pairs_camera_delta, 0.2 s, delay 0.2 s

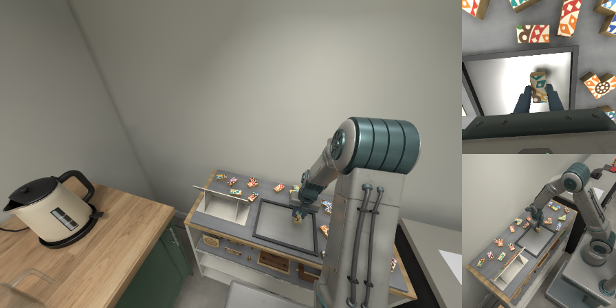R 302 272 751, 0 78 62, 95 19 -24, 28. Base. Camera 1555, 0 -78 -62

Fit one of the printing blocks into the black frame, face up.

position x=+0 y=+17 z=+14 rotation rx=+0.0 ry=-0.1 rz=+0.0 grip=-27 | base forward=+0 left=+0 turn_left=+0.0
